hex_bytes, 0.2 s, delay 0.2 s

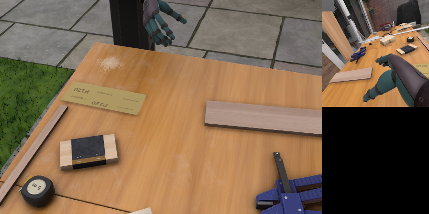R 44 623 996, 77 54 -35, -37 -7 -93, 96, tips 15 -12 123, 21 106 124, 4 106 125, -13 107 122, -28 104 102. Camera 1553, 0 69 72, 100 1 0

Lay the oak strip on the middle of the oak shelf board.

8008008008008008001D48008008007CD8008008005E17408005E67B381A6CD85A
